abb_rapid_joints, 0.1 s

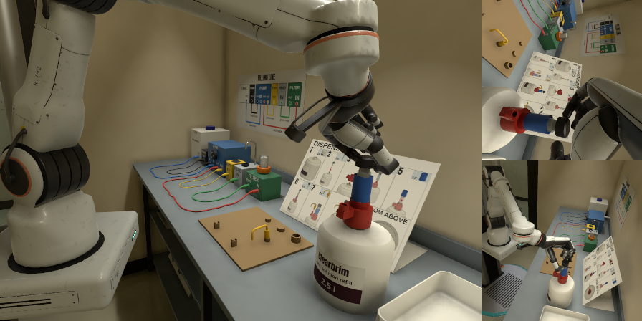R joints 26 15 97 -98 -75 44, 700 -105 1051, 70 -2 -71, 3 100 0, 30, tips 23 30 157, 23 102 158, 9 62 105, -14 57 94, -30 56 85. Torso joints 444. Base. Camera 353 -560 1182, 17 96 -24, 99 -17 2
MoveAbsJ [26.4,14.7,96.6,-98.3,-74.7,44.0], vmax, fine, tool0;
g_MoveTo 30.2;
Set_thumb [23.0,30.4,156.6];
Set_index [23.3,102.3,158.3];
Set_middle [8.9,61.5,105.3];
Set_ring [-14.2,56.7,94.3];
Set_little [-30.4,55.5,84.7];
Set_torso [443.7];
Set_base [0.0,0.0,0.0];

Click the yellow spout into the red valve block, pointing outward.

MoveAbsJ [26.5,13.9,96.5,-98.5,-75.3,45.0], vmax, fine, tool0;
Set_thumb [22.6,30.3,156.9];
Set_index [23.3,102.5,158.4];
Set_middle [8.9,61.5,105.4];
Set_ring [-14.3,56.7,94.3];
Set_little [-30.5,55.7,84.5];
Set_base [-0.1,0.0,0.0];
